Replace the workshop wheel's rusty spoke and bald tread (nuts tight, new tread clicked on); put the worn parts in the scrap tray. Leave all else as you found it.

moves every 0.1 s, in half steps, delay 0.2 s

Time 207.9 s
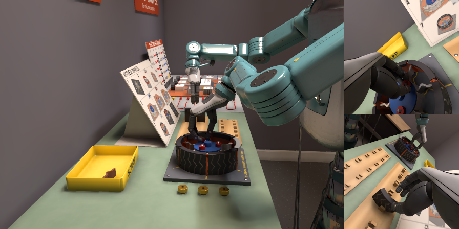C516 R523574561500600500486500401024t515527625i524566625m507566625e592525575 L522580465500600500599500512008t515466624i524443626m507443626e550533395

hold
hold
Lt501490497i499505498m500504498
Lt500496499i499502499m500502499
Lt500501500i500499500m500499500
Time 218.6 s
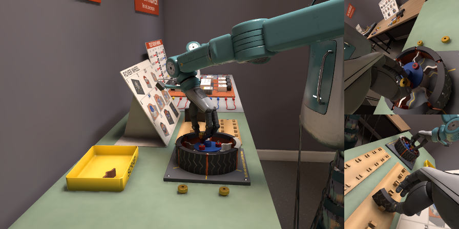C516 R523574561500600500486500401024t515527625i524566625m507566625e592525575 L522577466500600500428500569020t515470624i524435625m507435625e549509435

L499500496500386500500m500498500e459510393
L501498497500386500500t500503500i499500500
L501498497500388500500
L501498497502386499500e490516363
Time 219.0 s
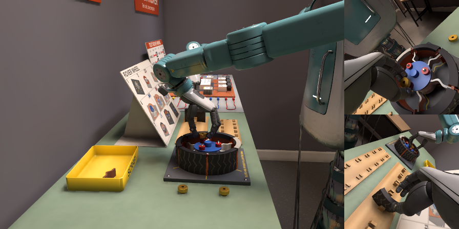C516 R523574561500600500486500401024t515527625i524566625m507566625e592525575 L522577466499600500400499505026t515473624i524432625m507432625e544511422

L501498497502386499500
L502498499504388499500
L502498499502392499500e513494395
L502500499502402499500
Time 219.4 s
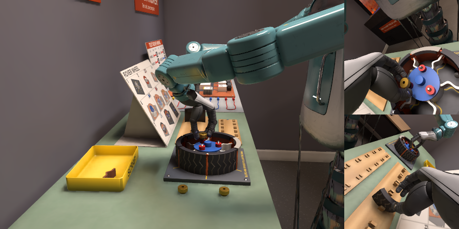C516 R523574561500600500486500401024t515527625i524566625m507566625e592525575 L522577465499600498429498430028t515475624i523432625m507432625e541514395

L502500499503412501500
L504498501503418501500
L504498501502422499500e514506470
L503500501502422499500
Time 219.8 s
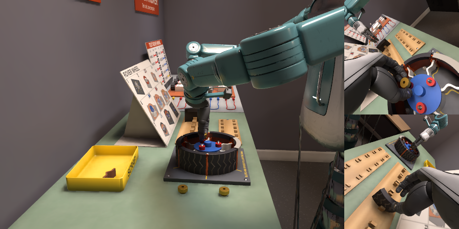C516 R523574561500600500486500401024t515527625i524566625m507566625e592525575 L522577465499600498493498400028t515475624i523432625m507432625e543512378

L500502500502418499500
L500500500501404502500
L499498503501392502500
L499498503501386502500e508556563
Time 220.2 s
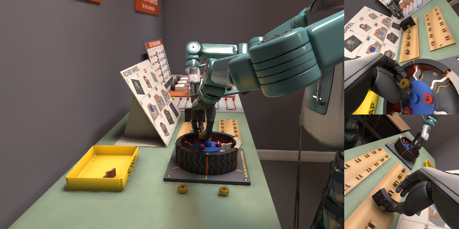C516 R523574561500600500486500401024t515527625i524566625m507566625e592525575 L523577465501600499548499412028t515475624i523432625m507432625e546516374

L498500501501386502500
L498500501499386503500
L501500502498398501500e509536594
L503500501498440501500
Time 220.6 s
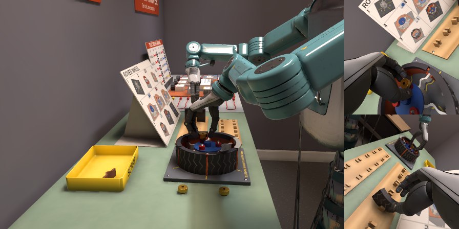C516 R523574561500600500486500401024t515527625i524566625m507566625e592525575 L522577465500600501599500483028t515475624i523432625m507432625e549530390

hold
hold
hold
Lt500499500i500499500m500501500
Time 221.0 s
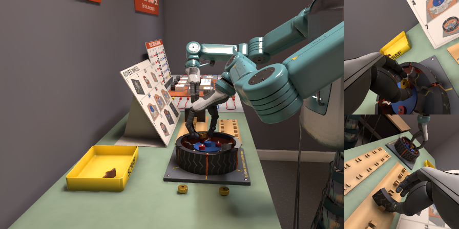C516 R523574562500600500486500401024t515527625i524566625m507566625e592525575 L522577466500600501598500520028t515475624i523432625m507432625e550532397

L500500500499502498500t500495500i500505500m500505500
L500500500499504498500i500509500
L500500500500512500500t500495500i500503500m500505500
L500500500500550500500t500501500i500501500m500505500
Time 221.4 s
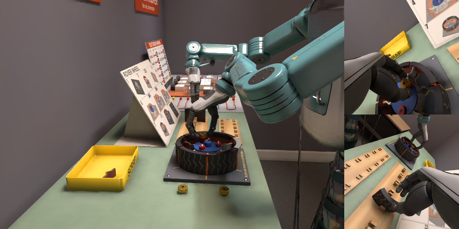C516 R523574562500600500486500401024t515527625i524566625m507566625e592525575 L522577466500600500598500519025t515473624i524433625m507433625e550532397

L500502500500588500500t501495498i500501499m500502499
L501502497500608500500t501489497i499505499m499504498e491454406
L502500499500612500500t501484495i499506498m499505497
L502500499499612498500t500485496i499507498
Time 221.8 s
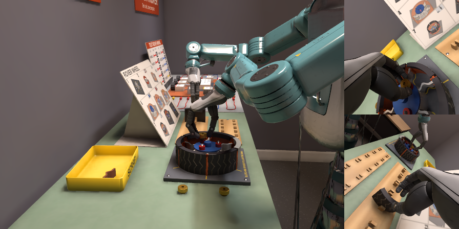C516 R523574561500600500486500401024t515527625i524566625m507566625e592525575 L522577466500600499599500485020t516472624i524437625m507437625e549529388

L502500499501610497500m500506498e486436456
L500500500501596497500e479428480
L500500500502582499500
L497500499502574499500i499507498m500507497
